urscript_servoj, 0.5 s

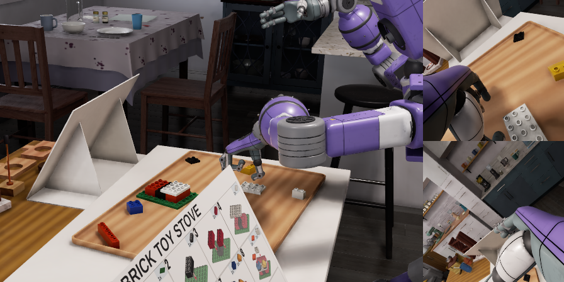R joints 77 71 3 115 -83 62 -91, 496 -248 417, 28 94 -21, 94 -31 -12, 96, tips 15 -12 123, 21 106 124, 4 106 125, -13 107 122. L joints 119 42 -95 121 47 -76 79, 518 80 44, 0 1 -100, -99 11 0, 35, tips 15 -12 111, 15 -81 112, 6 -44 74, -10 -40 66. Torso joints 323. Base. Camera 190 1570 680, 25 -91 -33, -96 -28 3
servoj([1.3419, 1.2467, 0.0471, 2.0157, -1.4416, 1.0864, -1.5817]) # right
rq_move(0) # right
set_thumb([0.015, -0.012, 0.123]) # right
set_index([0.021, 0.106, 0.124]) # right
set_middle([0.004, 0.106, 0.125]) # right
set_ring([-0.013, 0.107, 0.122]) # right
servoj([2.0785, 0.7384, -1.6506, 2.1108, 0.8234, -1.3289, 1.3703]) # left
rq_move(162) # left
set_thumb([0.015, -0.012, 0.111]) # left
set_index([0.015, -0.081, 0.112]) # left
set_middle([0.006, -0.044, 0.074]) # left
set_ring([-0.010, -0.040, 0.066]) # left
set_torso([0.323])
set_base([0.000, 0.000, 0.0000])

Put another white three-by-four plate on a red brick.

servoj([1.3516, 1.2472, 0.0416, 2.0141, -1.4411, 1.0885, -1.5800]) # right
servoj([2.0628, 0.7631, -1.7033, 2.1468, 0.8097, -1.1670, 1.2084]) # left
set_thumb([0.016, -0.012, 0.111]) # left
set_index([0.015, -0.082, 0.112]) # left
set_torso([0.321])
set_base([0.000, 0.000, 0.0003])
